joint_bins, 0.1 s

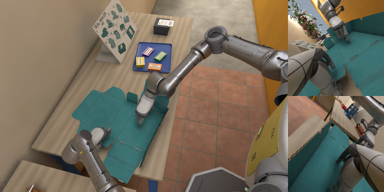R joints 68 45 -88 102 81 -31 -21, 609 -45 18, 12 1 -99, 4 100 1, 50, tips 11 4 134, 15 93 135, 7 47 78, -11 44 70. L joints 49 34 -36 65 99 -70 -68, 710 164 16, 2 -23 -97, -8 97 -23, 28, tips 15 -20 122, 17 -82 123, 7 -47 80, -11 -44 72. Torso joints 714. Base. Camera 283 445 957, 34 -52 -78, -86 -52 -3

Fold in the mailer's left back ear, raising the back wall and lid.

128 128 128 128 128 128 128 117 128 128 128 128 128 128 128 128 128 128 128 128 131 128 124 134 123 128 138 69 128 128 128 128 128 128 128 128 128 128 128 128 128 128 128 128
